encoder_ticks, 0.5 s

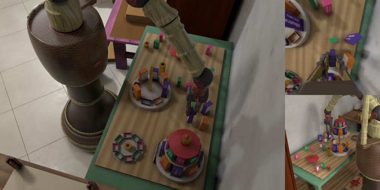R joints -10 55 24 60 0 40 -113, 740 123 879, 0 0 -100, 84 54 0, 23. Torso joints 385. Base. Camera 956 -513 1986, -35 42 -84, 76 65 0
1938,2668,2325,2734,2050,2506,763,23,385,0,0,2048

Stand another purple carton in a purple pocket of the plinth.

1953,2441,2419,2968,2054,2412,1274,22,385,0,0,2048
